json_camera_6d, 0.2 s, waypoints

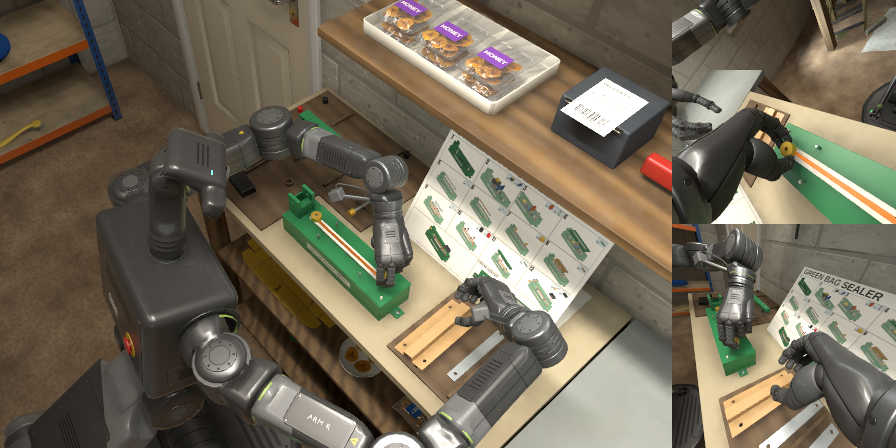R 241 161 1226, -46 36 81, 17 -86 48, 35, tips 15 22 124, 21 72 125, 4 72 125, -12 73 122, -28 74 109. L 98 105 1352, 1 62 78, -12 -78 62, 16, tips 14 -32 124, 24 -64 125, 6 -63 124, -10 -41 56, -22 -41 51. Base. Camera 2000, 0 -63 -77
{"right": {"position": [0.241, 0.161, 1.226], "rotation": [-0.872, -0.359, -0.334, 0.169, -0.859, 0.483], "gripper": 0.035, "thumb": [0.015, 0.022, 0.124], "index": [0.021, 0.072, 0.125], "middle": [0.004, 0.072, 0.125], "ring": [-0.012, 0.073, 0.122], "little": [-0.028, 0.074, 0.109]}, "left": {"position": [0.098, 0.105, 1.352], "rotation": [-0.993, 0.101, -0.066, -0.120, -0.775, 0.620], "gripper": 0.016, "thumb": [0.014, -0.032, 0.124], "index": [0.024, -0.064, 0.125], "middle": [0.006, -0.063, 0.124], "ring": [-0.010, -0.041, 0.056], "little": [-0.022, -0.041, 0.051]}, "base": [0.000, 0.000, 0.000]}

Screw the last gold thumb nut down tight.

{"right": {"position": [0.241, 0.161, 1.226], "rotation": [-0.871, -0.359, -0.334, 0.169, -0.859, 0.483], "gripper": 0.035, "thumb": [0.015, 0.022, 0.124], "index": [0.021, 0.072, 0.125], "middle": [0.004, 0.072, 0.125], "ring": [-0.012, 0.073, 0.122], "little": [-0.027, 0.074, 0.109]}, "left": {"position": [0.097, 0.106, 1.353], "rotation": [-0.913, -0.313, 0.263, 0.409, -0.708, 0.576], "gripper": 0.001, "thumb": [0.016, -0.043, 0.120], "index": [0.023, -0.055, 0.123], "middle": [0.006, -0.057, 0.122], "ring": [-0.010, -0.043, 0.055], "little": [-0.021, -0.042, 0.051]}, "base": [0.000, 0.000, 0.000]}
